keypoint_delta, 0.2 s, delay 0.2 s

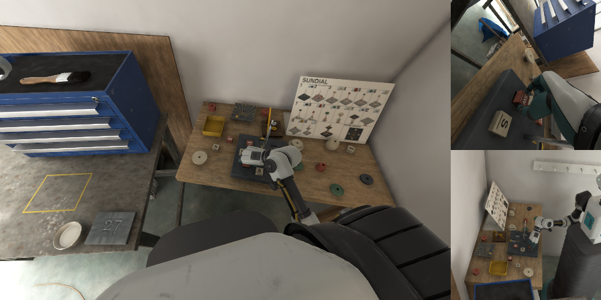R 98 619 359, -2 92 39, -97 -10 20, 15, tips 15 26 124, 15 67 125, 7 45 63, -10 42 56, -22 42 51. Base. Camera 679, 0 82 57, 100 0 0

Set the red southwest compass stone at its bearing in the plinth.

R500502500490501497517505491t502519494i503480494m500500500r500500500l501499500 B500500500
